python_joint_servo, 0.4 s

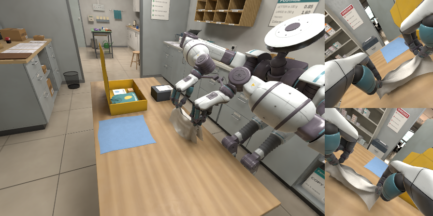R joints 145 45 -104 123 59 -73 82, 725 -80 119, 11 0 -99, 99 6 11, 0, tips 23 55 150, 24 73 154, 6 65 151. L joints 116 45 -70 123 50 -90 68, 726 95 120, 11 0 -99, -99 4 -11, 0, tips 21 -50 151, 25 -69 153, 9 -56 79. Torso joints 295. Base. Camera 1122 535 525, -37 -77 -52, -92 39 7
right.servo_j([2.536, 0.781, -1.818, 2.140, 1.022, -1.266, 1.430])
right.gripper.move(0.000)
right.move_thumb(0.023, 0.055, 0.150)
right.move_index(0.024, 0.073, 0.154)
right.move_middle(0.006, 0.065, 0.151)
left.servo_j([2.031, 0.793, -1.228, 2.144, 0.881, -1.574, 1.194])
left.gripper.move(0.000)
left.move_thumb(0.021, -0.050, 0.151)
left.move_index(0.025, -0.069, 0.153)
left.move_middle(0.009, -0.056, 0.079)
torso.move(0.295)
base.move(0.000, 0.000, 0.000)

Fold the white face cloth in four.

right.servo_j([2.529, 0.779, -1.834, 2.136, 0.877, -1.239, 1.479])
right.move_thumb(0.026, 0.082, 0.137)
right.move_index(0.029, 0.047, 0.143)
right.move_middle(0.006, 0.059, 0.148)
left.servo_j([2.016, 0.801, -1.236, 2.141, 0.749, -1.507, 1.199])
left.move_thumb(0.026, -0.080, 0.137)
left.move_index(0.031, -0.040, 0.138)
left.move_middle(0.009, -0.055, 0.079)
